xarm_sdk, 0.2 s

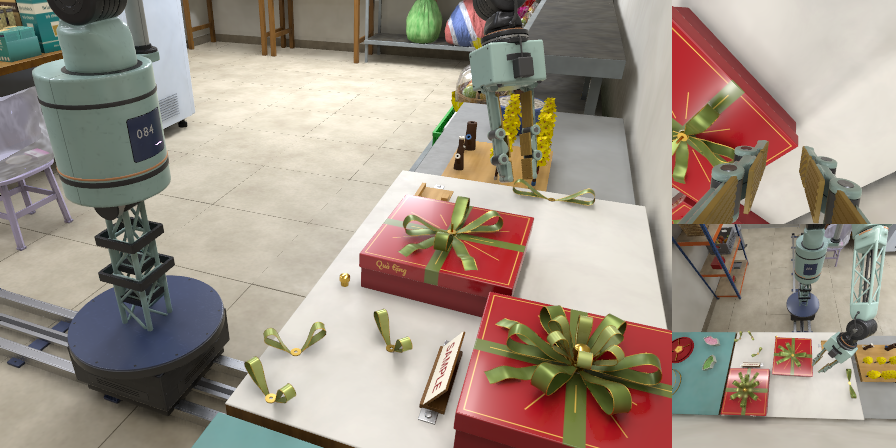R 1076 -25 165, 26 -33 -91, 77 64 -1, 40. Base. Camera 1130 -1101 600, -33 81 -48, 93 38 -1
arm.set_servo_cartesian([1076.3, -25.3, 165.2, -179.3, 25.0, 130.1])
arm.set_gripper_position(195)
base.move(0.0, 0.0, 0.0)

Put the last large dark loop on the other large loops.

arm.set_servo_cartesian([1100.8, 25.7, 158.2, -180.0, 24.8, 139.8])
base.move(0.1, 0.1, 0.0)
